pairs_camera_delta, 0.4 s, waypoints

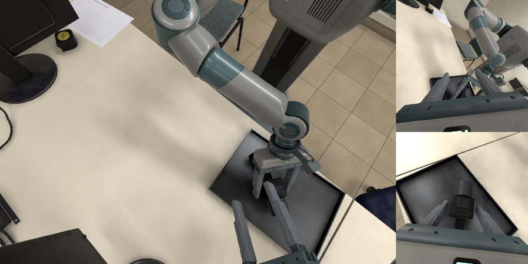R 225 178 576, 7 78 62, -98 17 -10, 86. L 119 144 409, -10 -68 72, 64 -60 -48, 80. Camera 633, 4 -35 -94

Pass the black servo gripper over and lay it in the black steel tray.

R: position x=-2 y=-37 z=-39 | L: position x=+0 y=+0 z=+0
